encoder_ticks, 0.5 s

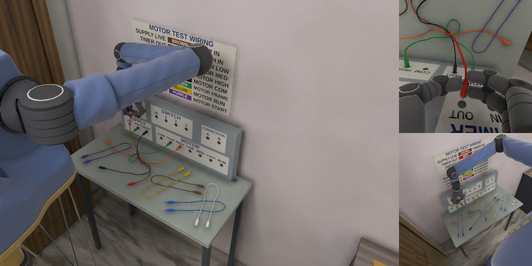R joints 88 22 -102 102 -77 -12 84, 740 -10 211, 12 0 -99, 8 100 1, 4, tips 0 -15 158, 15 11 159, -15 12 159. Torso joints 905. Camera -417 -861 1178, 73 30 -61, 40 -91 3
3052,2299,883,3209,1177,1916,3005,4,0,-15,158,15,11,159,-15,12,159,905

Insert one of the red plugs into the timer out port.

3081,2292,848,3203,1205,1936,3005,0,0,3,146,15,-4,151,-15,-3,150,899
